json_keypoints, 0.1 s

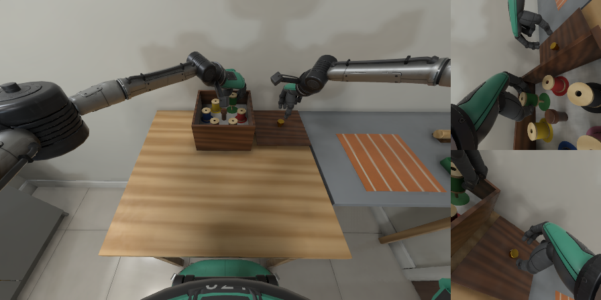R 643 -224 92, -1 0 -100, 100 -2 -1, 44, tips 15 17 125, 24 76 126, 6 76 125, -10 40 66, -21 39 60. L 680 -28 121, 41 6 -91, -42 90 -13, 24, tips 15 -27 124, 24 -67 125, 6 -67 125, -10 -43 56, -22 -42 51. Base. Head 0 45. Camera 131 0 499, 62 0 -78, 0 -100 0
{"right": {"points": [645.1, -224.7, 212.3, 611.5, -223.7, 92.8, 675.3, -224.9, 91.9], "thumb": [14.6, 17.4, 124.6], "index": [23.9, 76.1, 125.5], "middle": [6.1, 76.3, 125.4], "ring": [-9.9, 40.4, 66.1], "little": [-21.1, 39.4, 59.6]}, "left": {"points": [630.5, -35.2, 230.0, 670.8, -8.1, 118.1, 689.3, -48.0, 123.9], "thumb": [14.9, -27.4, 124.2], "index": [23.9, -66.9, 125.0], "middle": [6.5, -66.8, 124.5], "ring": [-10.4, -42.6, 55.6], "little": [-21.9, -41.8, 51.0]}, "base": [0.0, 0.0, 0.000], "head": [-0.002, 0.785]}

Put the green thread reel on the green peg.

{"right": {"points": [645.7, -225.8, 176.8, 612.8, -224.6, 57.0, 676.6, -225.7, 56.5], "thumb": [14.7, 17.1, 124.6], "index": [23.8, 76.1, 125.5], "middle": [6.1, 76.4, 125.3], "ring": [-10.0, 40.6, 65.6], "little": [-21.7, 39.4, 59.1]}, "left": {"points": [630.2, -35.3, 220.1, 673.8, -14.7, 109.2, 686.1, -41.2, 113.1], "thumb": [16.1, -43.0, 120.0], "index": [22.7, -58.8, 122.9], "middle": [6.2, -60.3, 122.3], "ring": [-10.2, -42.4, 55.5], "little": [-21.3, -41.1, 51.4]}, "base": [0.2, 0.0, 0.000], "head": [-0.002, 0.784]}
